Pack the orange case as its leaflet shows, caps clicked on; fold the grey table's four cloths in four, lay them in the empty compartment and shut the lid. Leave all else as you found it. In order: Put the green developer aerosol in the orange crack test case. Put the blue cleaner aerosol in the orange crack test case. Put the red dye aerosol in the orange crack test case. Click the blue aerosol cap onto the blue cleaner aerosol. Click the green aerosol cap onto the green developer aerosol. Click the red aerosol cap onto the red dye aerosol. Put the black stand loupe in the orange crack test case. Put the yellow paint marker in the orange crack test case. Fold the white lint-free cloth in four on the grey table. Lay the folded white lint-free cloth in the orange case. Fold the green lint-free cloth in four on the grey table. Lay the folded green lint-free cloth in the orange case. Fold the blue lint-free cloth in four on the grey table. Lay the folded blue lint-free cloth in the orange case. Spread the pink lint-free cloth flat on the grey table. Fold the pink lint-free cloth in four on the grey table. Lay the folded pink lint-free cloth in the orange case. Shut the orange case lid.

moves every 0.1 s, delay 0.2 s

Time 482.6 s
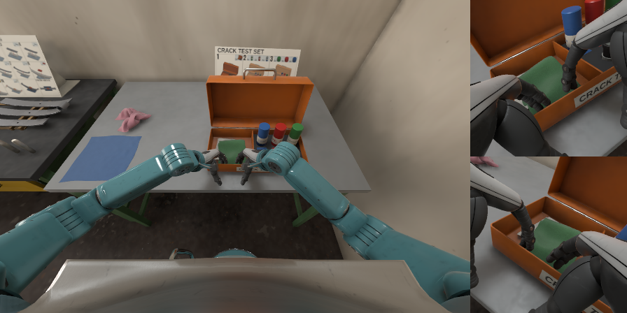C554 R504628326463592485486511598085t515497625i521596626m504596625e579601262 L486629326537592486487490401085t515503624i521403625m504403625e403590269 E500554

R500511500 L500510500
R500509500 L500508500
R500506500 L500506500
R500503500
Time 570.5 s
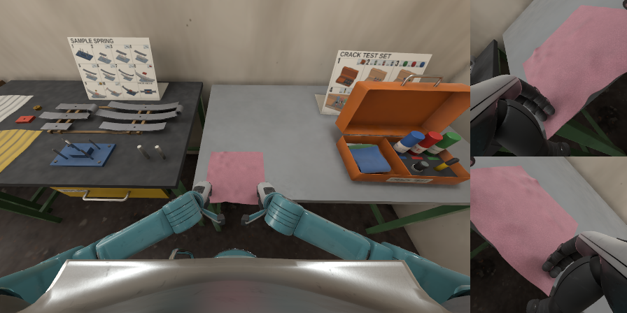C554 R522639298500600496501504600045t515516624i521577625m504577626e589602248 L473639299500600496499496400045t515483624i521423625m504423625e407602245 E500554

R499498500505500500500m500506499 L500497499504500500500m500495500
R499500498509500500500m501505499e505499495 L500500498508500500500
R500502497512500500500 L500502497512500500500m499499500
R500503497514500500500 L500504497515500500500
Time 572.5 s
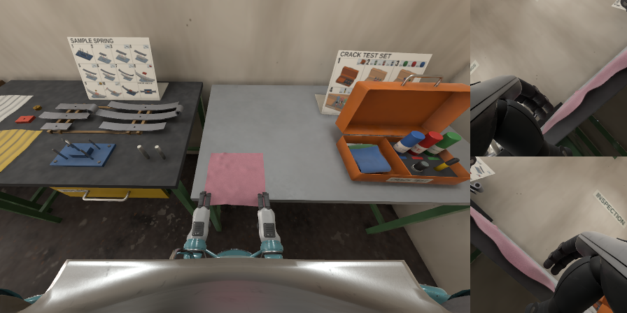C554 R523644298501563578501422563056t515512624i521582625m504583625e589605233 L473644299501563577499577437056t515489624i521418625m504417626e408604229 E500554

R500505504514500500500 L500505503515500500500
R500504504513500499500 L500504504513500500500
R500503503510500499500 L500503503510500500500
R500502501507500500500 L500502502506500500500
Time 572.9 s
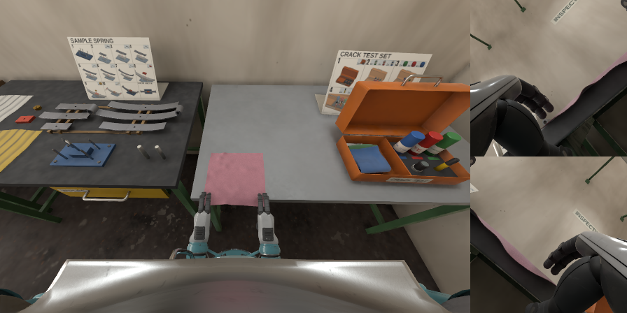C554 R523645300501544590501410544056t515512624i521582625m504583625e582607235 L473645301501544590499590456056t515489624i521418625m504417626e414606231 E500554

L500501501503500500500
hold
hold
R500497501t501502500i500497500m500498500 L500498501t500497500i500503500m500503499
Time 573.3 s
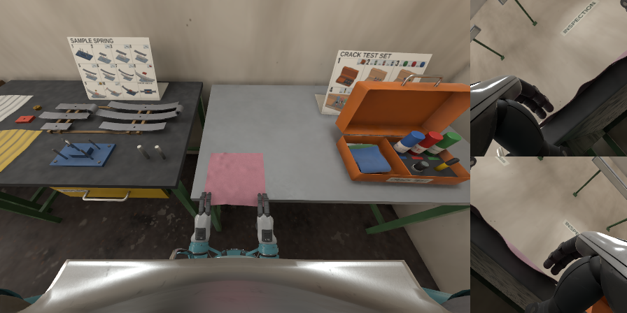C554 R523646301501534594500406534056t515512624i521582625m504583625e578608236 L473646302501534594499594466056t515489624i521418625m504417626e418608233 E500554

R500495502t501505500i500498500m500499500 L500495501t500495500m500502499
R500494501t501511499i500494500m500497500 L500494501t500497500i500502500m500502500
R500495500t500505500i500496500m500496500 L500495500t500495500i500505500m500505500
R500496499t500503500i500495500m500496500 L500496499t500496500i500505500
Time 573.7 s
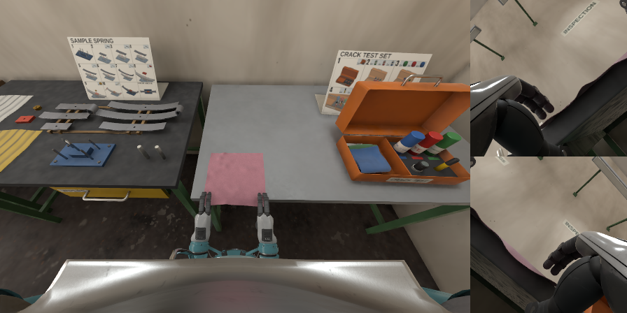C554 R523645301501534594500406534053t515513624i521581625m504582625e579608237 L473645302501534594499594466052t515487624i521420625m504419625e417608233 E500554

R500496499t500502501i500495500m500496501 L500496498t500496500i500505500m500505500
R500496498i500495500m500496500 L500496499t500496500i500505500m500505500
R500496498t500503500i500495500m500495500 L500496499t500496500i500505500m500505500
R500496499t499504500i500496500m500495500 L500496499t500496500i500505500m500505500
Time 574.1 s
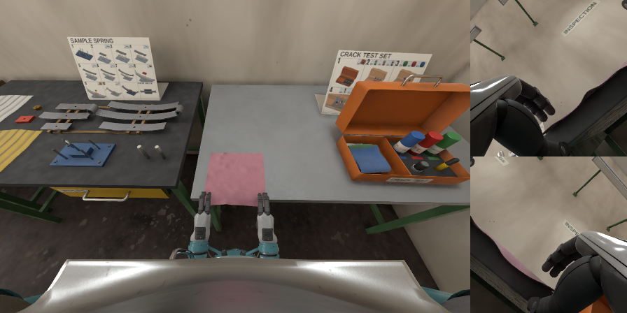C554 R523643301501534594500406534041t516519624i521575625m504577625e580608236 L473643302501534594499594466043t515482624i521425625m504424625e416607233 E500554

R500497499t499504500i500495500m500495500 L500497498t500496500i500505500m500505500
R500497498t500504500m500495500 L500497498t500496500i500504500m500505500
R500497498t500505500i500495500m500495500 L500497498t500496500i500505500m500505500
R500498498t500505500m500495500 L500498498t500496500i500504500m500504500
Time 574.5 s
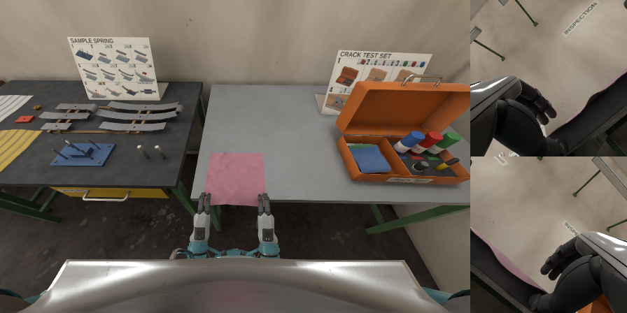C554 R523641301501534594500406534031t515524625i521569625m505571625e581607236 L473641301501534594499594466032t515478624i521431625m504430625e415607232 E500554

R500498498t500505500i500495500m500495500 L500498498t500496500i500505500m500505500
R500498498t500505500m500495500 L500498498t500495500i500504500
R500499498t500503499i500498499m500499499 L500498498t500495500i500505500m500505500
R500499498t501509497i500494498m500497499 L500499498t500495500i500505500m500505500
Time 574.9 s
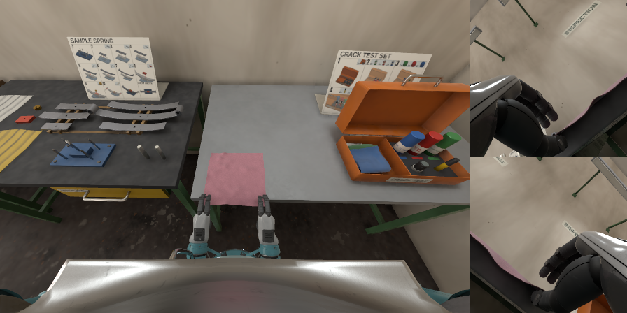C554 R523640300501534594500406534020t515529625i521564625m505565625e582607235 L473640300501534594499594466022t515473624i521436625m504436625e414607232 E500554

R500499498t500504500i500496500m500496500 Lt500495500i500505500m500505500
R500500498t500501501i500498501 L500500498t500495500i500505500m500505500
R500500498t499500501i500498501m500496500 Lt500495500i500506500m500505500
R500501498t499503500i500496500m500496500 L500501498t500495500i500506500m500505500
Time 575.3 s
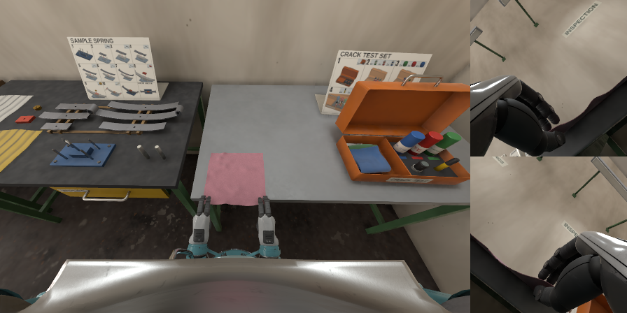C554 R523640299501534594500406534008t516536623i521558624m505561625e582607235 L473640300501534594499594466010t516467625i521442626m504442625e414606231 E500554

Rt500504500i500495500m500496500 L500502499t500495500i500506500m500505500
R500501500t500504500i500495500m500496500 Lt499495500i500506499m500505500
R500501500t500504500i500495500m499496500 Lt499494500m500505500
Rt500504500i500495499m499496500 Lt500492499
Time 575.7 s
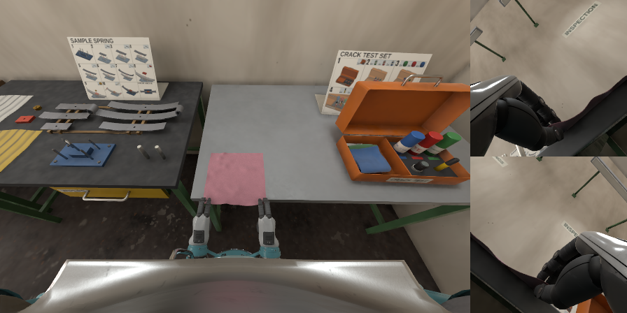C554 R523640298501534594500406534003t515538624i521555625m505556625e582607235 L473640299501534594499594466000t516462625i521448626m504448625e414607231 E500554

Rt500505500i500494498m500496500 Lt501493498i499504499m500502499
Rt500506499m500495500 Lt502486495i499510496m501505497
Rt500506500m500495500 Lt502479492i498515494m501507496
Rt501509497i499494498m500498499 Lt503476490i498515493m501508495
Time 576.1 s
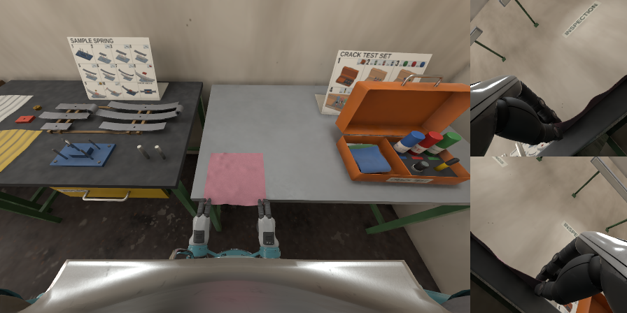C554 R523640298501534594500406534000t515540625i522552626m504551625e582607235 L473640299501534594499594466000t515461626i521449626m504451626e414607231 E500554

Rt502518493i498489496m501496497 Lm501507496
Rt503526490i497483493m501491495
Ri498484493m501491496
hold
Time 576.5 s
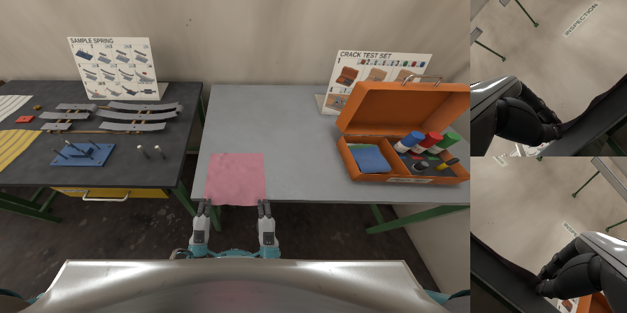C554 R523640298501534594500406534000t514541625i521550625m504550626e582607235 L473640299501534594499594466000t515460625i522451625m505452625e414607231 E500554

hold
hold
hold
R500494502497500500500 L500495501497500500500
R500487504494500500500 L500488503493499500500
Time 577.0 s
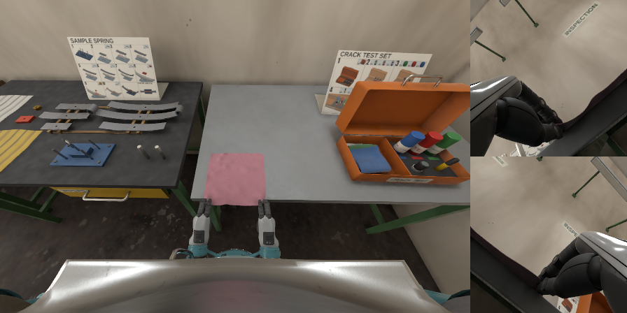C554 R523640298501534594500406534000t513544625i520550625m504549626e582607235 L473640299501534594499594466000t516460625i523451625m506452625e414607231 E500554

R501480506490500500500 L500480505490499500500e483493500
R502476508488500500500e521491503 L500476507488500500500
R502474512486500500500 L501474511486500500500
R501474515485499500500 L501474513485499500500
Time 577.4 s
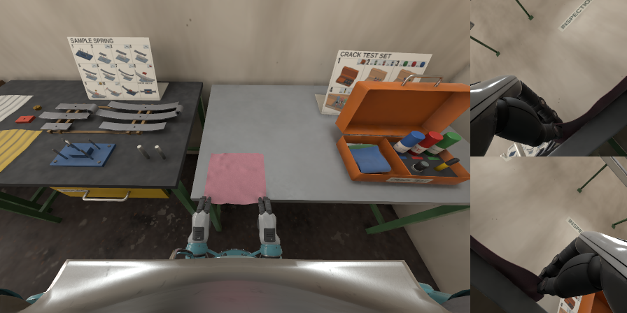C554 R523636300501542591500409542000t514544625i520550626m504550626e587605234 L473636300500542591500591458000t515459625i523451625m506452625e410605230 E500554

R501477516484499500500 L501476515485500500500t502478491
R501480517484500500500 L500480517485500500500
R501482519485500500500 L500482519484500500500
R501484521485500500500 L501484521484500500500
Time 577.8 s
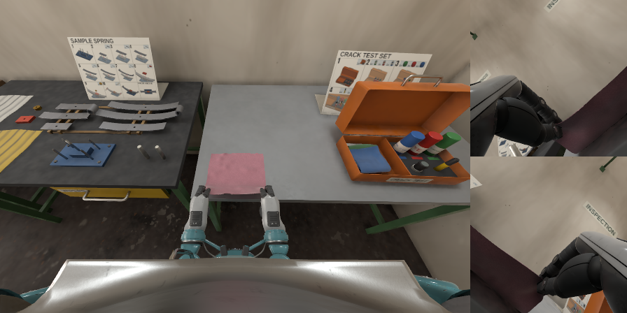C554 R523626305500561579500421561000t513544625i520550626m504550626e594602237 L474626305500561579500579439000t515459625i523451625m506452625e404602231 E500554

R501487522484500501500e499498521 L502486522484500500500
R501488523484500501500 L501488523484500500500i497514494
R501491524484500500500 L501491523484500500500m499507496
R501493524484500500500 L501493524484500500500e510499531
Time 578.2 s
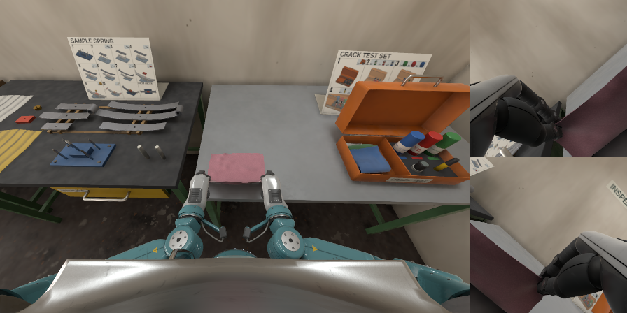C554 R524620313500578563500437578000t513544625i520551626m504550626e594601243 L474620313500578563500563422000t515459625i523451625m506452625e405603236 E500554

R501496524484500500500 L502496525484500500500e511497533
R501498525484500500500 L502499526484500500500i502515494e512496532
R501501526484500500500 L501502525484500500500
R502503526484500500500 L501503525484500500500
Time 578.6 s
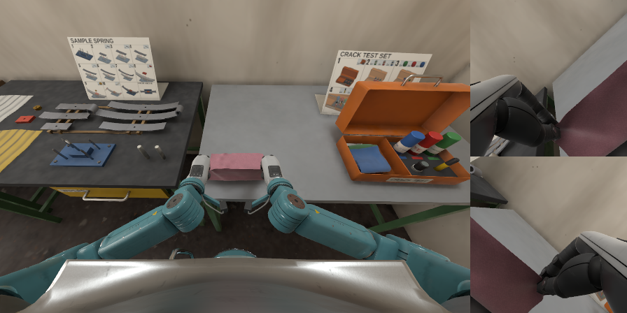C554 R524617322500590544500456590000t513544625i520551626m504550626e592600253 L474617323500590544500544410000t513459625i517451625m504453625e410603249 E500554

R501506525484500500500 L501506525484500500500
R501509525484500500500 L502509525484500500500
R501512524484500501500 L501511525484500500500
R502513523484500501500 L501513524484500500500
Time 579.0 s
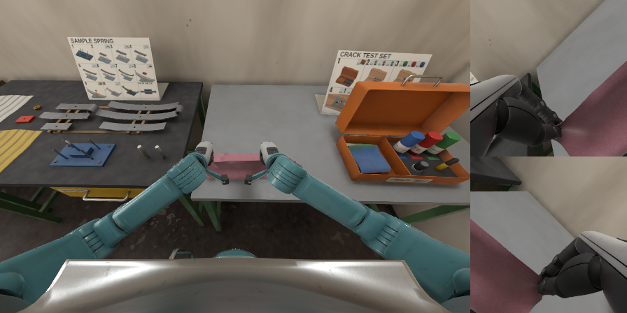C554 R525619332501598522500478598000t513544625i520551626m504549626e587597265 L475619332499598522500522402000t514458625i523452625m503453625e415601261 E500554

R502514522485500500500 L501514522485500500500
R501514521486500500500 L501514520486500499500
R500514518488500500500 L501514517488500499500
R501513515490500500500 L501513515490500500500
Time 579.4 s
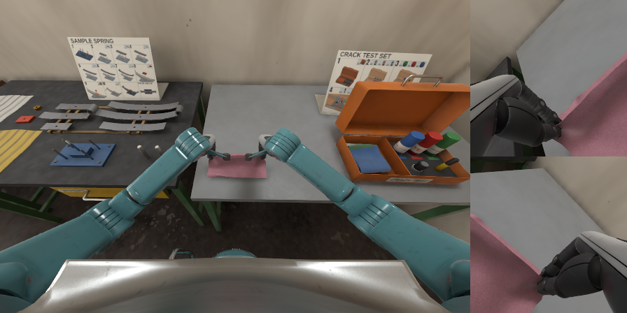C554 R525625341500600498500502600000t513544625i520551626m504549626e581594274 L475625342499600498500498400000t514458624i523452625m503453625e422597272 E500554

R501514513491500500500 L501513514492500500500
R500514513492500500500 L500514513492500500500
R500513513492500500500 L499514512492499500500
R500512511493500500500 L500512511493499500500
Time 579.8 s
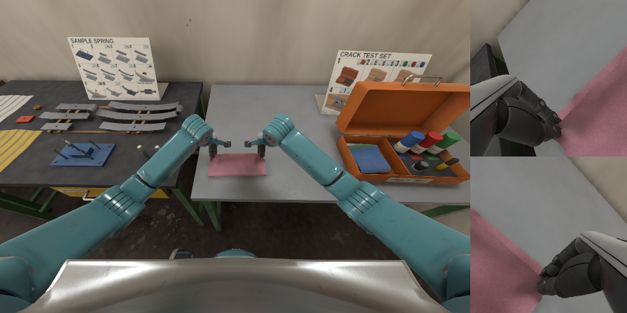C554 R525631348500598482500518598000t513544625i520551626m504550626e576590280 L476631348500598482499482402000t514457624i523452625m503453625e428593278 E500554

R501510509494500500500 L500510509494500500500
R501507506496500500500 L501507506495500500500
R500504503498500500500 L500503503
L500501501
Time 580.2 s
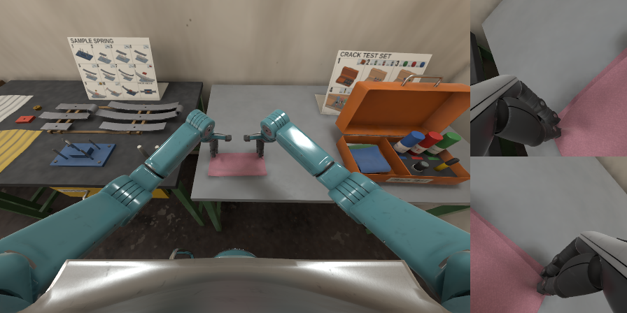C554 R525636352500596471500529596000t514544625i520551626m504550626e570587285 L476636352500596471500471404000t514457624i523452625m503453625e433589283 E500554

hold
hold
hold
hold
R501500501
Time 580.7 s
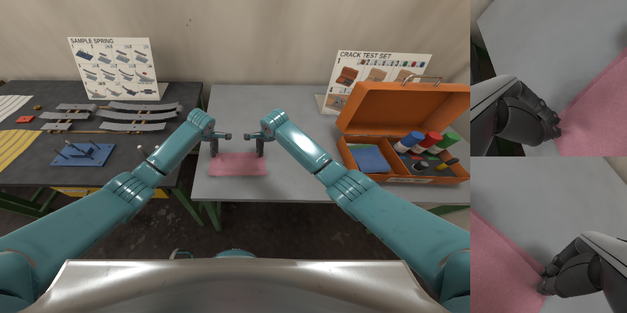C554 R525637353500595469500531595000t514544625i520551626m504550626e569587286 L476637353500595469500469405000t514457624i523452625m503453625e434589284 E500554

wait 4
Rt503518493i499485494m501493496 Lt503483493i497511495m501504497
Rt502505497i500497498m500502498 Lt502495497i498501498m501495499
Rt501489499i501510500m500513500 Lt501510500i498489501m501487501
Rt502487499i501514500m500516500 Lt500515501i498486501m500487500
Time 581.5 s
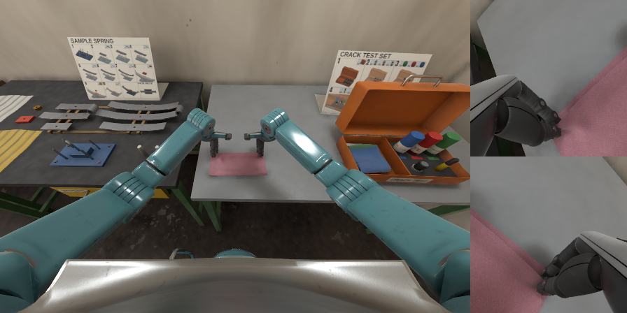C554 R526637353500595469500531595000t514544625i520551626m504550626e569587286 L476637353500595469500469405000t515457624i524452625m504452625e434589284 E500554

Rt502484500i501517500m500514500 Lt501517501i499484500m500485500
Rt501490500i500509499m500506499 Lt500509500i499490499m500492500
Rt500496500 Lt500503500i499496500
Ri500499500m500499500
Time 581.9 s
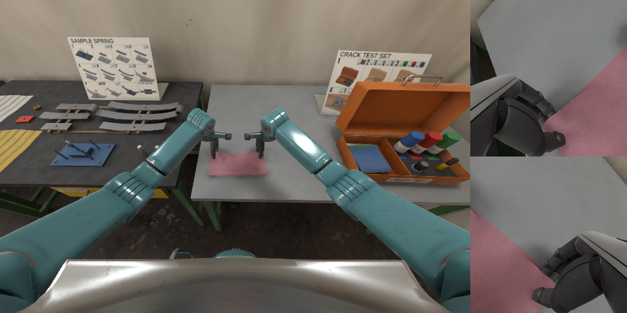C554 R526637353500595469500531595021t515530624i521565626m504566626e569587286 L476637353500595469500469405020t515471624i522436625m504436625e434589284 E500554

L500499501t500499500m500501500
R500499501 L500498503501500500500i500501500
R500497503501500500500 L500496504502500500500
R500496504502500500500 L500495505503500500500
R500496504502500500500 L500492505504502500500t500504500i500496499m500496500
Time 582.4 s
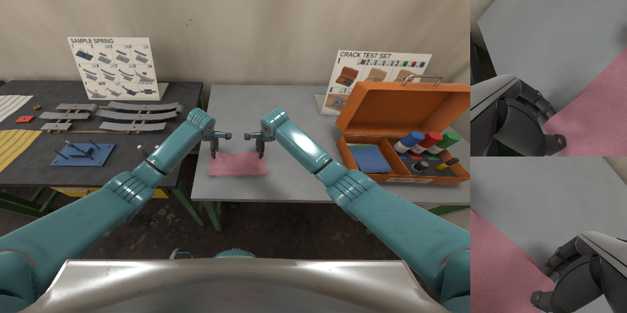C554 R526637353500595469500531595023t515528624i521565626m504566625e569587286 L476636353500595470500470405022t515472624i521434626m504435625e434588285 E500554

R501495504502501500500 L500489503505506500500
R500493503503500500500t500496500i500504500m500504500 L500485499506510499500i500497500
R500491501504500500500e508499500 L500483493507514499500
R500488498505500500500t500497500 L500485490506517499500e479502495
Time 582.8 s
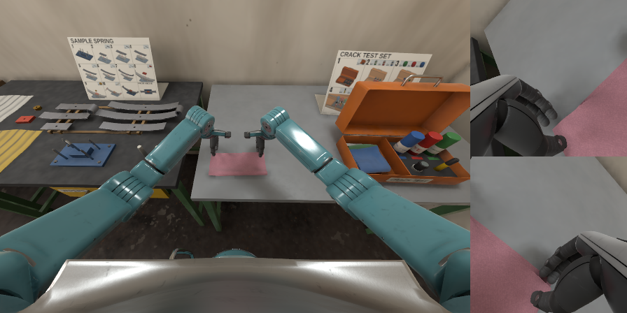C554 R526635355500596472500528596023t515528624i521565626m504565625e569586286 L476633355499597475497475403027t515474624i521432625m504432625e433588285 E500554

R500485495506500500500 L501491490504518499500
R499486491506500500500 L500496491502519499500
R498490487505501500500 L500501491501519500500
R497496485504502500500 L500503492500519500500
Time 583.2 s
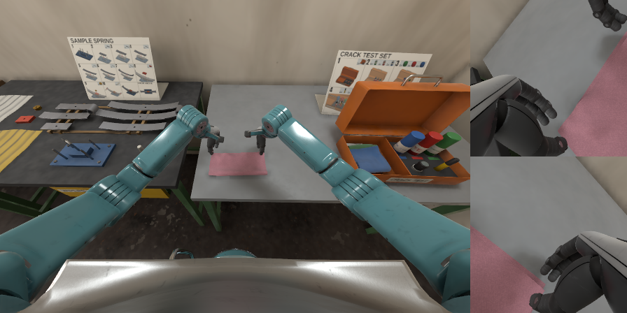C554 R526630354500598479500521598030t515524624i521569626m504569625e573586285 L476627352496599484474484405029t515475624i521431625m504431625e425589282 E500554

R496502484502503500500 L500504491500519499500
R496505484500503500500 L500504491500519499500
R495506484500503500500 L500504491500519500500
R495507484500503500500 L500504491500519500500
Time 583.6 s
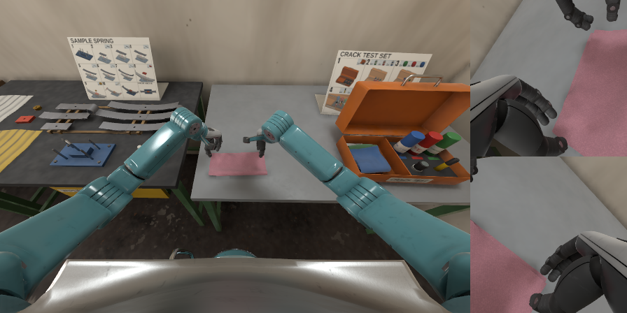C554 R524628349500599485503515599030t515524624i521569626m504569625e576589281 L476628349492599487448485416029t515475624i521431625m504431625e420589281 E500554

R495507484500504500500 L499505491500519499500
R495508485500503500500 L500505491500519499500
R496509487500503500500 L500505491500519500500
R497509491 L500504492500519500500
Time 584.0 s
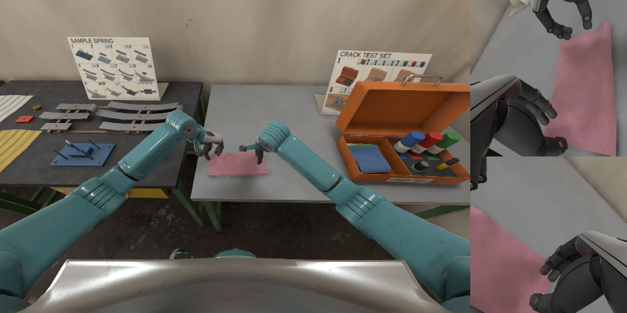C554 R522630342499599486508514599030t515524624i521569626m504569625e576593277 L476630345489599491427486433029t515475624i521431625m504431625e416588280 E500554

R498508494500501500500 L500505493500519500500
R499508497 L500507494500515500500
R500508499 L499510496500508500500
R500508500 L499511497
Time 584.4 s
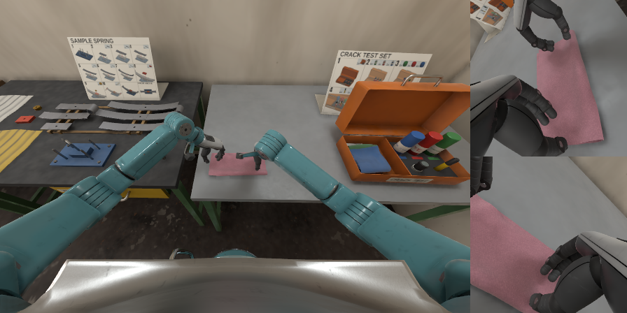C554 R521634338498599486510514598030t515524624i521569626m504569625e575595274 L476632341487599494411486456029t515475624i521431625m504431625e415587281 E500554

R500507500 L500511498
R500506500 L500510500
R500505500 L500508500
R500503500 L500505500
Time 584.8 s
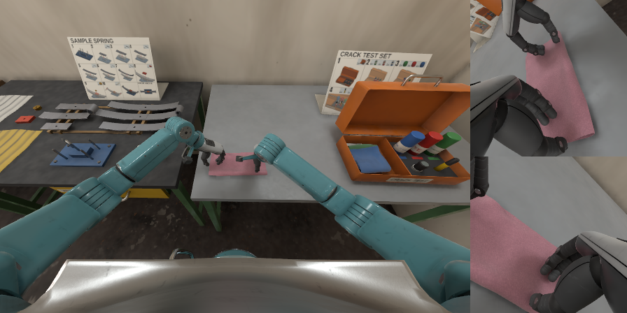C554 R521637338498599486511514598030t515524624i521569626m504569625e575596273 L475636340487599495408486463029t515475624i521431625m504431625e415588280 E500554

hold
hold
R501502502500498500500 L500501498500498500500
R501502504500495500500 L500501496500495500500i500499500
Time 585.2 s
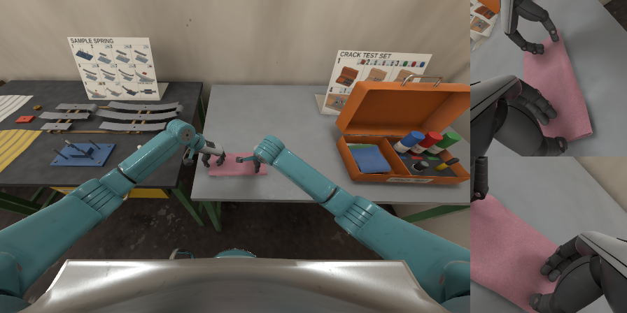C554 R521638338498599486510514598030t515524624i521569626m504569625e575596273 L475638340487599495408486463029t515475624i521431625m504431625e415588280 E500554

R501501506500492500500 L501501493500492500500
R501501507500490500500i500502500 L502501491499490500500
R501501509500488500500 L502501489499489500500
R501501510500487500500i500503500 L503501487500487500500
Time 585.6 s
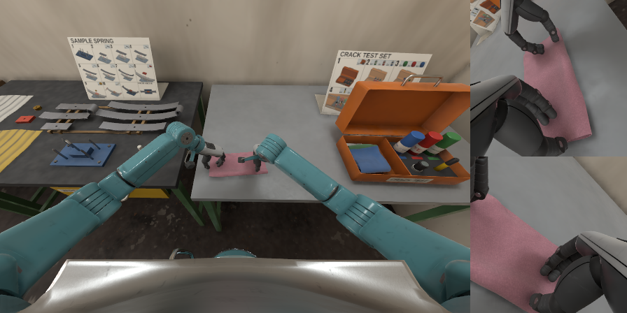C554 R521638339499599486502514599029t515524624i521568625m504569625e576595274 L476638338488599494412486455029t515476624i521431625m504431625e415590278 E500554

R500501510500486500500 L504501487500487500500
R500501510500486500500 L504501487500487500500
R499501510500486500500 L505501487500487500500i500498501
R498501509500487500500 L505501487500486501500
